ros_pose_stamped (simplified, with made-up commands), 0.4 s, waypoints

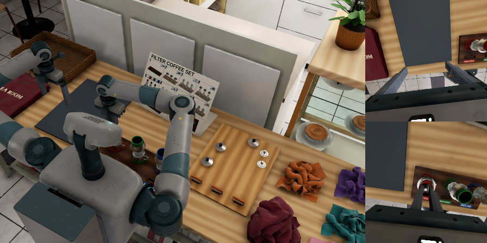R 451 251 155, 0 0 -100, 0 -100 0, 18. L 422 543 236, 0 0 -100, 0 -100 0, 128. Base. Camera -389 -498 1381, 62 29 -73, 46 -89 3
right_pose: {position: {x: 0.4506, y: 0.2511, z: 0.1549}, orientation: {x: 1.000, y: 0.000, z: 0.001, w: 0.000}}
right_gripper: {position: 0.0178}
left_pose: {position: {x: 0.4225, y: 0.5432, z: 0.2356}, orientation: {x: 1.000, y: 0.001, z: -0.001, w: 0.001}}
left_gripper: {position: 0.1280}
base: {forward: 0.0000, left: 0.0000, turn_left: 0.000}

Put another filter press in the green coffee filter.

right_pose: {position: {x: 0.4510, y: 0.2510, z: 0.1649}, orientation: {x: 1.000, y: 0.000, z: 0.002, w: 0.000}}
right_gripper: {position: 0.0145}
left_pose: {position: {x: 0.4226, y: 0.5433, z: 0.2355}, orientation: {x: 1.000, y: 0.001, z: -0.001, w: 0.001}}
base: {forward: -0.0001, left: 0.0001, turn_left: 0.000}
